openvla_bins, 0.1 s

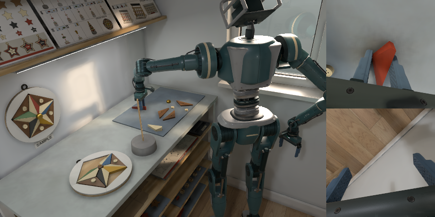R 804 266 1607, 6 87 48, -43 -41 80, 110. L -143 -10 1741, 8 88 48, -36 47 -81, 29. Base. Camera 1700, -8 -87 -48

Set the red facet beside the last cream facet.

128 128 128 128 128 128 255 128 128 128 128 128 128 54 128 128 128
